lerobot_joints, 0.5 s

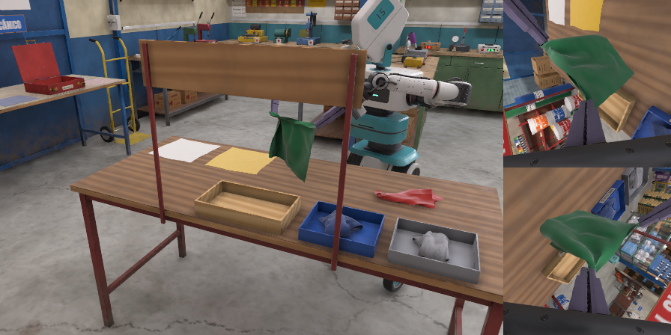R joints 113 42 -101 86 103 -43 -106, 661 -114 1103, 60 51 -61, 22 63 74, 3. L joints 108 43 -95 86 99 -47 -88, 662 113 1101, 60 -51 -61, -44 43 -79, 2. Torso joints 312. Base. Camera 1794 982 1523, -62 -68 -39, -74 68 0
{"right_j1.pos": 112.6, "right_j2.pos": 42.4, "right_j3.pos": -100.9, "right_j4.pos": 86.2, "right_j5.pos": 103.2, "right_j6.pos": -43.5, "right_j7.pos": -106.1, "right_grip.pos": 2, "left_j1.pos": 108.3, "left_j2.pos": 42.6, "left_j3.pos": -94.6, "left_j4.pos": 86.0, "left_j5.pos": 99.2, "left_j6.pos": -46.6, "left_j7.pos": -87.9, "left_grip.pos": 2, "t1.pos": 312.1, "forward.pos": 0.0, "left.pos": 0.0, "turn_left.pos": 0.0}

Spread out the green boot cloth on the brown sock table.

{"right_j1.pos": 109.9, "right_j2.pos": 41.7, "right_j3.pos": -98.2, "right_j4.pos": 83.8, "right_j5.pos": 102.9, "right_j6.pos": -44.4, "right_j7.pos": -125.9, "right_grip.pos": 4, "left_j1.pos": 107.5, "left_j2.pos": 41.5, "left_j3.pos": -94.5, "left_j4.pos": 84.2, "left_j5.pos": 98.9, "left_j6.pos": -46.4, "left_j7.pos": -89.2, "left_grip.pos": 4, "t1.pos": 312.1, "forward.pos": 0.0, "left.pos": 0.0, "turn_left.pos": 0.0}
